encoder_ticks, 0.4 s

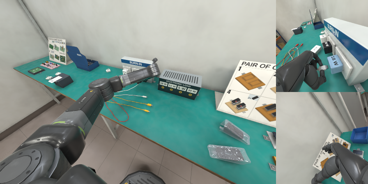R joints 101 62 -52 121 -133 90 -35, 538 -290 432, 86 45 -24, 41 -89 -19, 96, tips 15 -12 123, 21 106 124, 4 106 125, -13 107 122, -28 104 102. L joints 83 29 -76 68 31 -102 135, 672 324 60, 42 9 -90, 11 -99 -5, 4, tips 16 -33 106, 19 -59 109, 6 -45 63, -10 -43 56, -22 -42 51. Torso joints 214. Base. Head 28 37. Camera 130 41 506, 63 38 -68, 47 -88 -6
3195,2756,1454,3430,536,3077,1654,96,15,-12,123,21,106,124,4,106,125,-13,107,122,-28,104,102,2989,2382,1184,2818,2395,892,3588,4,16,-33,106,19,-59,109,6,-45,63,-10,-43,56,-22,-42,51,214,0,0,2048,2370,2466

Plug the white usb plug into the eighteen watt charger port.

3194,2756,1454,3429,536,3077,1654,96,15,-12,123,21,106,124,4,106,125,-13,107,122,-28,104,102,2990,2370,1184,2795,2393,897,3587,0,16,-39,104,20,-51,104,6,-45,63,-10,-44,55,-21,-42,51,214,0,0,2048,2370,2466
